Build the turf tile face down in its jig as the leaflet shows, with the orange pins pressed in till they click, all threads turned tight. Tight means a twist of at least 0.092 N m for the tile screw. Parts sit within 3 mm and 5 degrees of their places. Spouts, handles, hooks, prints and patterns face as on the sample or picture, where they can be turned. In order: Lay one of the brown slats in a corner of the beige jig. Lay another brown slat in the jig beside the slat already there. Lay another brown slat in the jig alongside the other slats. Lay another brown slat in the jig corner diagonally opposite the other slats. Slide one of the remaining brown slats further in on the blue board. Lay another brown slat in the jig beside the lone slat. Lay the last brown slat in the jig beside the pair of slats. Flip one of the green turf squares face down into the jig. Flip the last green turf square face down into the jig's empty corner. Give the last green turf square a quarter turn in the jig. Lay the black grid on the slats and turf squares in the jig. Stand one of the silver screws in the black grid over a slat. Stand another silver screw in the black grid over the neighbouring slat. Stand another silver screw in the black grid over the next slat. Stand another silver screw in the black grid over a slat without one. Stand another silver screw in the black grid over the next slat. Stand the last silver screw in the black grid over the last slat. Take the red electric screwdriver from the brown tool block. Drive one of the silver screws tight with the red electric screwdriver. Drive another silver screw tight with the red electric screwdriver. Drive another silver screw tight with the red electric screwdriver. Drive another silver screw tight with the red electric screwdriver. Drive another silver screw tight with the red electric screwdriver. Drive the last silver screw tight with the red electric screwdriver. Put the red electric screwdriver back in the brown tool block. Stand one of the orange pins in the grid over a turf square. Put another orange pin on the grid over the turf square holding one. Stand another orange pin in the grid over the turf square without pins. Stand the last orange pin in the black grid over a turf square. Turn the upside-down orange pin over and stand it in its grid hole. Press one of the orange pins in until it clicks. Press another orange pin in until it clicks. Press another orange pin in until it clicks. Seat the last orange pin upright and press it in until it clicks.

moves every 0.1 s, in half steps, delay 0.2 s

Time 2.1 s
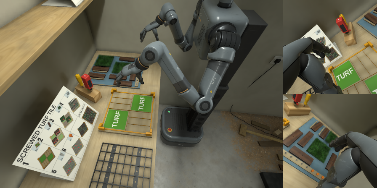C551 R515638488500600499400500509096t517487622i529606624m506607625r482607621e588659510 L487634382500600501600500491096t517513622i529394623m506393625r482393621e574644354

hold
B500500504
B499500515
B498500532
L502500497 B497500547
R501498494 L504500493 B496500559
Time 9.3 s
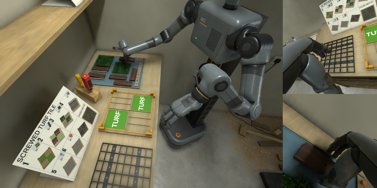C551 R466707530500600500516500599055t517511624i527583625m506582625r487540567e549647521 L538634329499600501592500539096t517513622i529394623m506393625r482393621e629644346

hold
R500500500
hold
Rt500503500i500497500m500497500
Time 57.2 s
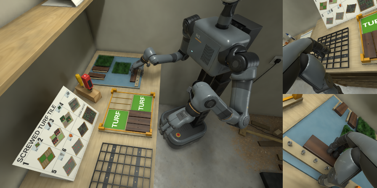C551 R493706473506600499401506511057t517511624i527583625m506586624r487540567e590683511 L538658329499600501592500539096t517513622i529394623m506393625r482393621e629668346

R506498501500500500500m500492501
R492488502501500503500
R477486503500500507500m500499500
R473490503502500508500m500502500
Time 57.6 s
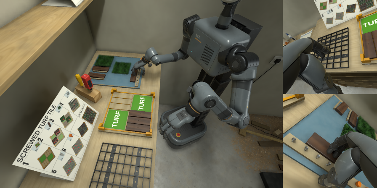C551 R496706472506600499401506511055t517511624i527583625m506582625r487540567e591682514 L538658330499600501592500539096t517513622i529394623m506393625r482393621e628668346

R481494501501500505500
Rm500502500
hold
hold
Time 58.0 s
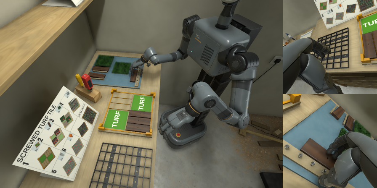C551 R491704473501600500401501511055t517511624i527583625m506582625r487540567e588682514 L538658329499600501592500539096t517513622i529394623m506393625r482393621e628668346

R499504502499500495500
R496510502497500489500
R495514501499500490500
R497516501
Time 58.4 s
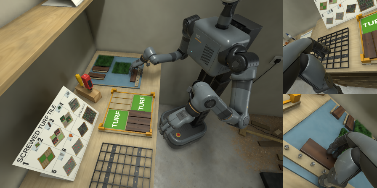C551 R491705473503600499401504511056t517510624i527583625m506583625r487540567e587682514 L538658329499600501592500539096t517513622i529394623m506393625r482393621e628668346

R504510500499500497500
R512508500
R514508499
R517508498
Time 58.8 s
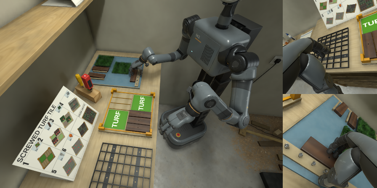C551 R491706473507600498401507511056t517510624i527583625m506584624r487540567e586682513 L538658329499600501592500539096t517513622i529394623m506393625r482393621e628668346

R517508498
R519508499m500498500
R520508498m500496500
R519508499m500493500
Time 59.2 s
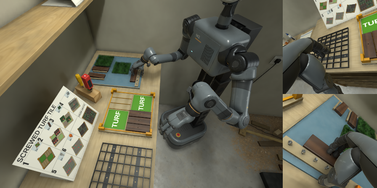C551 R493706473506600499401506511058t517510624i527583625m506587625r487540567e589682514 L538658329499600501592500539096t517513622i529394623m506393625r482393621e628668346

R507500500500500500500m500489500
R495490501501500503500m500486500
R480486502500500507500
R473490503500500507500m500501500
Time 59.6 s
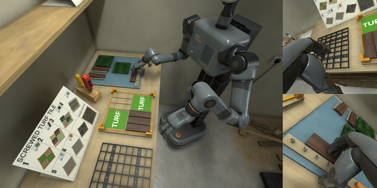C551 R495706472505600499401506511057t517510624i527583625m506586625r487540567e591682514 L538658329499600501592500539096t517513622i529394623m506393625r482393621e628668346

R482496503501500505500m500503500
Rm500504500
R500500500
hold
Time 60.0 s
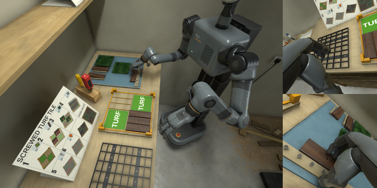C551 R491704473501600500401501511055t517510624i527583625m506582625r487540567e588682514 L538658330499600501592500539096t517513622i529394623m506393625r482393621e628668346

R500500500498500499500
R497504501499500495500
R496508500499500490500
R497512498499500490500
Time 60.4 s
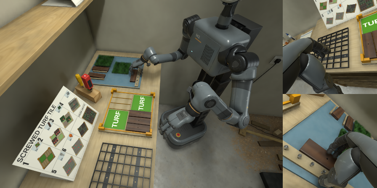C551 R491704473501600499401501511056t517510624i527583625m506583625r487540567e588682514 L538658329499600501592500539096t517513622i529394623m506393625r482393621e628668346

R498514499500500493500
R504510500
R512508500
R516508500
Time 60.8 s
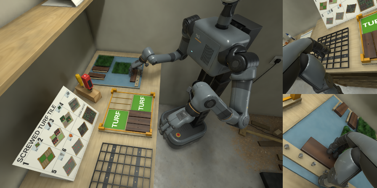C551 R490706473507600499401507511056t517510624i527583625m506583624r487540567e586683513 L538658329499600501592500539096t517513622i529394623m506393625r482393621e628668346

R516508500
R517508498m500498500
R520508498
R520508498m500496500
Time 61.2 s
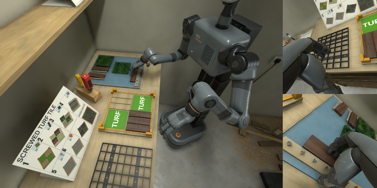C551 R493706473506600499401506511057t517510624i527583625m506585624r487540567e588682513 L538658329499600501592500539096t517513622i529394623m506393625r482393621e628668346

R517506498m500492500
R507498500498500499500m500489500
R492488502501500503500m500493500
R477486503500500507500m500499500
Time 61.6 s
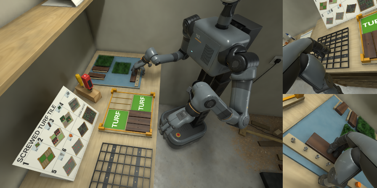C551 R496706472506600499401506511056t517510624i527583625m506583624r487540567e591682514 L538658329499600501592500539096t517513622i529394623m506393625r482393621e628668346

R473490503499500509500m500502500e483498509
R483496502500500507500m500503500e489498507
R495498501m500503500
hold
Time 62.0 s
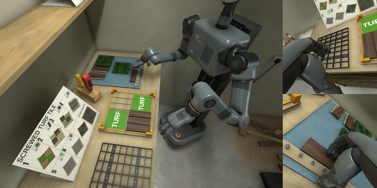C551 R491704473501600499401501511055t517510624i527583625m506581624r487540567e589682515 L538658329499600501592500539096t517513622i529394623m506393625r482393621e628668346

Rm500501500
hold
R497504501500500493500
R495508501498500487500
R496512500499500490500
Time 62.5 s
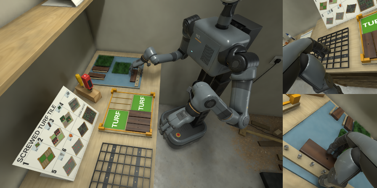C551 R491704473500600499401500511056t517510624i527583625m506583624r487540567e589682515 L538658329499600501592500539096t517513622i529394623m506393625r482393621e628668346

R498514499
R504510500499500497500
R512506500
R514506499
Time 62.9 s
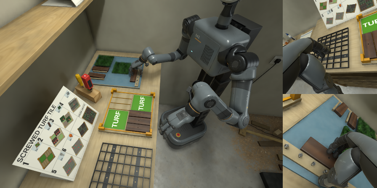C551 R490706473506600499401507511056t517510624i527583625m506583624r487540567e586683514 L538658329499600501592500539096t517513622i529394623m506393625r482393621e628668346

R517506498
R517506498
R517506498
R519508499m500495501
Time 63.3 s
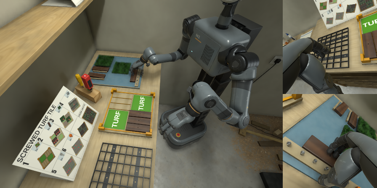C551 R493706473506600498401507511057t517510624i527584625m506584624r487540567e588682514 L538658329499600501592500539096t517513622i529394623m506393625r482393621e628668346

R519506499501500498500
R507498500501500498500m500489500
R492490502501500503500m500489500
R477486503500500507500m500496500
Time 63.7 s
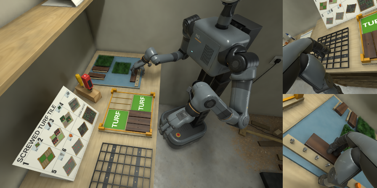C551 R495706472505600499401506511059t517510624i527583625m506589625r487540567e591682514 L538658329499600501592500539096t517513622i529394623m506393625r482393621e628668346

R473490503501500510500m500501500
R483496502m500504500
R495498501
hold
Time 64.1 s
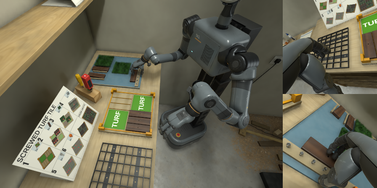C551 R493704473502600499401502511054t517510624i527583625m506579625r487540567e589682514 L538658330499600501592500539096t517513622i529394623m506393625r482393621e628668346

hold
R487500495
R473500491
R465502489
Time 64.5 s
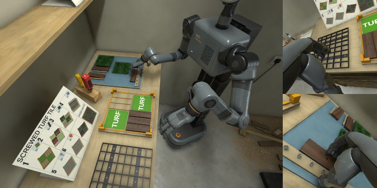C551 R491704473500600500401500511056t517510624i527583625m506583625r487540567e588682515 L538658330499600501592500539096t517513622i529394623m506393625r482393621e628668346

R468508488
R481514493
R492520498
R495516501
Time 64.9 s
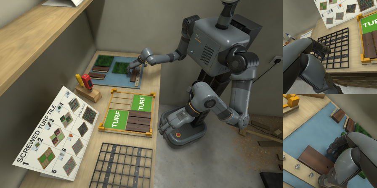C551 R484705471501600500401501511056t517510624i527583625m506583625r487540567e582683512 L538658329499600501592500539096t517513622i529394623m506393625r482393621e628668346

R492510502
R485504503
R481502501
R480500502
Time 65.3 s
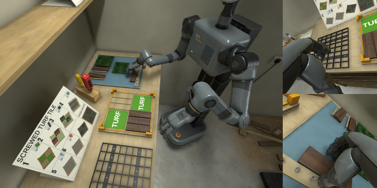C551 R483708471500600500401501511056t517510624i527583625m506583625r487540567e581683512 L538658330499600501592500539096t517513622i529394623m506393625r482393621e628668346

R482500503
R485500503
R490500501t500501499
R496500500
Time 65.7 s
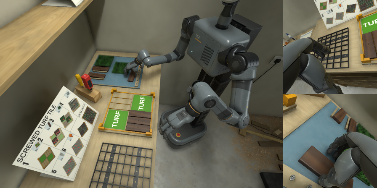C551 R479708471501600500401501510056t517510624i527583625m506583625r487540567e578683511 L538658329499600501592500539096t517513622i529394623m506393625r482393621e628668346

R498500499
hold
hold
R504502500500506500500
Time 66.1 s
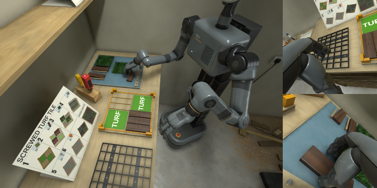C551 R477708471500600500401500510056t517511623i527583625m506583625r487540567e577683511 L538658329499600501592500539096t517513622i529394623m506393625r482393621e628668346

R507506500500514500500
R508508498500516500500
R505506499500516500500
R503504499
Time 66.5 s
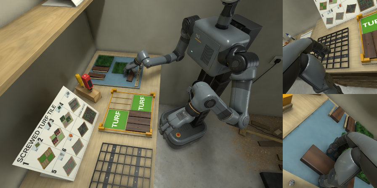C551 R478709471500600500401500517055t517511623i527583625m506583625r487540567e578683510 L538658330499600501592500539096t517513622i529394623m506393625r482393621e628668346

hold
hold
Rt500503501i500497500m500497500
Rt500509501i499492500m500491500
Rt500512501i499488500m500488500
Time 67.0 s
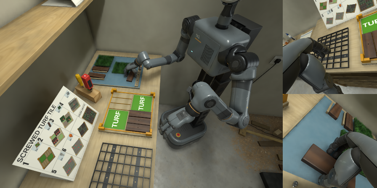C551 R479710471500600499403500522055t517511623i527583625m506583625r487540567e578684507 L538658330499600501592500539096t517513622i529394623m506393625r482393621e628668346

R502500501t500503500i500499500m500499500
Rt500505499i500500499m500500499r500500498
Rt501511498i500498499m500498498r500500497
Rt501512498i500495499m500495498
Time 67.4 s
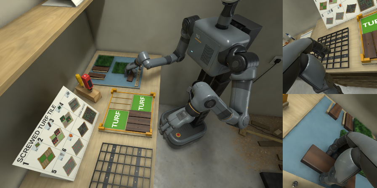C551 R479710471500600500402500522045t517516624i526577625m506577625r487540566e578684508 L538658329499600501592500539096t517513622i529394623m506393625r482393621e628668346

Rt501513498i499492499m500492498r500500497
Rr500500497
hold
Rr500500497
R500496500
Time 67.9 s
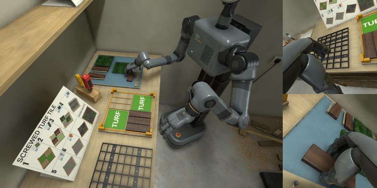C551 R479710471500600500402500522043t517518624i526577624m506577624r487540562e579684508 L538658329499600501592500539096t517513622i529394623m506393625r482393621e628668346

R501482498
R500468496500496500500r500501498e486498504
R496456486500484500500e478496510
R495452476500472500500
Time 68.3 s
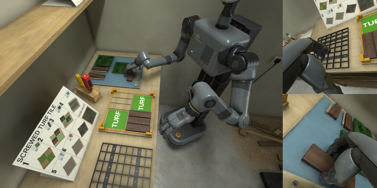C551 R479709471500600499402500522043t517518624i526577624m506577624r487540559e578684507 L538658330499600501592500539096t517513622i529394623m506393625r482393621e628668346

R496456470500466500500r500501498
R497466468500462500500
R494472466500462500500
R494476466500464500500
